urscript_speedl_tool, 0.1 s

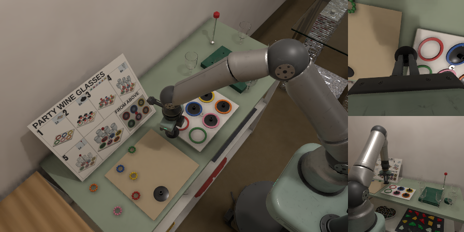R -12 906 495, 0 100 0, 43 0 90, 12. Camera 976, -1 85 53, 100 1 0

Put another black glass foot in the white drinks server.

speedl(in_tool([-0.005, 0.199, 0.018, 0.00, -0.01, 0.12]), a=5)
rq_move(238)
